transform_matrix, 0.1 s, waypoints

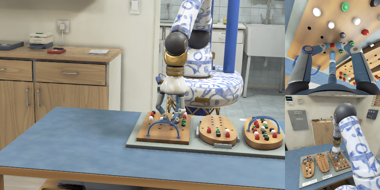R 532 -60 848, 0 0 -100, -18 98 0, 21, tips 0 -18 147, 16 9 147, -16 9 147. Base. Camera 1938 19 1269, -96 -13 -24, -14 99 3
matrix: -0.984 -0.177 0.004 0.532 -0.177 0.984 0.000 -0.060 -0.004 -0.001 -1.000 0.848; gripper: 0.021; thumb: 0.000 -0.018 0.147; index: 0.016 0.009 0.147; middle: -0.016 0.009 0.147
base: 0.000 0.000 0.000

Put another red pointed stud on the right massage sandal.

matrix: -0.984 -0.177 0.004 0.532 -0.177 0.984 0.006 -0.060 -0.005 0.005 -1.000 0.837
